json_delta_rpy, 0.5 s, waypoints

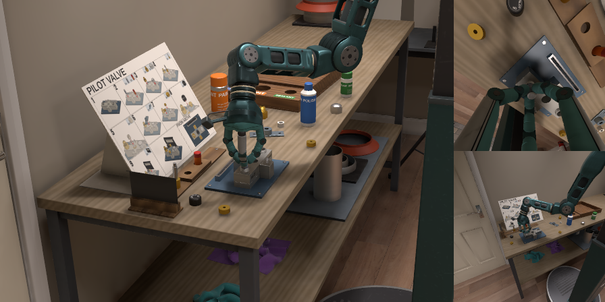R 334 315 927, 3 -8 -100, 25 -96 8, 7, tips 0 -9 151, 12 7 151, -11 7 151. Base. Camera -198 1774 1636, 34 -85 -40, -94 -35 -3

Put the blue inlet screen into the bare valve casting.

{"arm": {"position": {"x": 0.0, "y": -0.5, "z": -13.2}, "rotation": {"roll": -0.2, "pitch": 0.2, "yaw": 0.0}, "grip": 0.13, "thumb": {"thumb_x": 0.0, "thumb_y": 21.8, "thumb_z": -14.3}, "index": {"index_x": -29.4, "index_y": -16.7, "index_z": -23.1}, "middle": {"middle_x": 29.9, "middle_y": -15.5, "middle_z": -23.0}}, "base": {"forward": 0.2, "left": 0.0, "turn_left": 0.0}}
